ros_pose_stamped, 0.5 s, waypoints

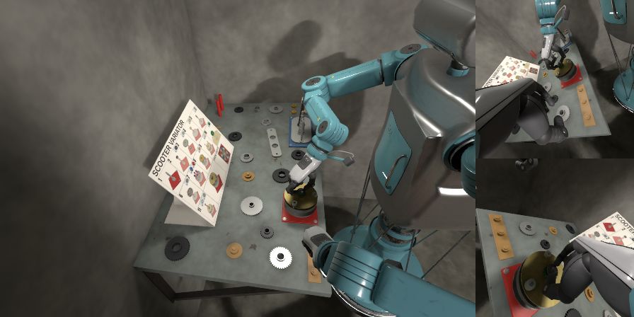R 402 98 97, -1 4 -100, 85 53 1, 11, tips 17 28 107, 18 64 108, 6 44 63. L 373 350 163, 0 0 -100, -42 91 0, 14, tips 17 -27 106, 17 -68 108, 6 -44 74. Base. Camera 446 622 757, 20 -70 -69, -98 -16 -12
right_pose: {position: {x: 0.4022, y: 0.0978, z: 0.0965}, orientation: {x: -0.487, y: -0.873, z: -0.014, w: 0.013}}
right_gripper: {position: 0.0106}
right_thumb: {thumb_x: 0.0174, thumb_y: 0.0284, thumb_z: 0.1069}
right_index: {index_x: 0.0175, index_y: 0.0637, index_z: 0.1084}
right_middle: {middle_x: 0.0064, middle_y: 0.0443, middle_z: 0.0633}
left_pose: {position: {x: 0.3730, y: 0.3496, z: 0.1629}, orientation: {x: -0.217, y: 0.976, z: -0.001, w: 0.001}}
left_gripper: {position: 0.0143}
left_thumb: {thumb_x: 0.0174, thumb_y: -0.0266, thumb_z: 0.1065}
left_index: {index_x: 0.0171, index_y: -0.0681, index_z: 0.1076}
left_middle: {middle_x: 0.0062, middle_y: -0.0437, middle_z: 0.0740}
base: {forward: 0.0000, left: 0.0000, turn_left: 0.000}

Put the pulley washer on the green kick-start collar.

right_pose: {position: {x: 0.4024, y: 0.0979, z: 0.0941}, orientation: {x: -0.487, y: -0.873, z: -0.014, w: 0.013}}
right_gripper: {position: 0.0092}
right_thumb: {thumb_x: 0.0174, thumb_y: 0.0284, thumb_z: 0.1064}
right_index: {index_x: 0.0176, index_y: 0.0632, index_z: 0.1079}
right_middle: {middle_x: 0.0065, middle_y: 0.0444, middle_z: 0.0632}
left_pose: {position: {x: 0.3730, y: 0.3497, z: 0.1628}, orientation: {x: -0.217, y: 0.976, z: -0.001, w: 0.001}}
left_gripper: {position: 0.0149}
left_thumb: {thumb_x: 0.0167, thumb_y: -0.0264, thumb_z: 0.1066}
left_index: {index_x: 0.0171, index_y: -0.0679, index_z: 0.1075}
left_middle: {middle_x: 0.0062, middle_y: -0.0439, middle_z: 0.0739}
base: {forward: 0.0001, left: -0.0002, turn_left: 0.000}
